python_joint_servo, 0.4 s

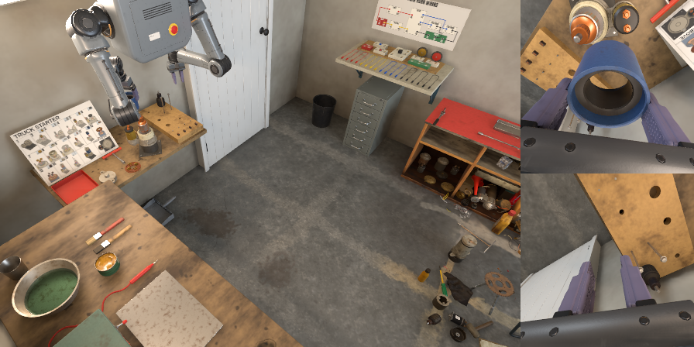R joints -30 8 -8 126 32 -96 -1, 250 -265 276, 0 0 -100, 34 94 0, 35. L joints -30 5 -23 132 -23 -95 -9, 234 79 329, 10 -13 -99, 81 58 0, 86. Torso joints 728. Base. Camera -1250 753 1266, 45 -54 -72, -76 -65 1
right.servo_j([-0.528, 0.141, -0.137, 2.199, 0.559, -1.667, -0.019])
right.gripper.move(0.035)
left.servo_j([-0.520, 0.090, -0.400, 2.311, -0.404, -1.660, -0.165])
left.gripper.move(0.086)
torso.move(0.728)
base.move(0.000, 0.000, 0.000)

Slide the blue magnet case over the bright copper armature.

right.servo_j([-0.527, 0.141, -0.138, 2.196, 0.559, -1.664, -0.019])
left.servo_j([-0.612, 0.210, -0.485, 2.379, -0.468, -1.612, -0.136])
left.gripper.move(0.076)
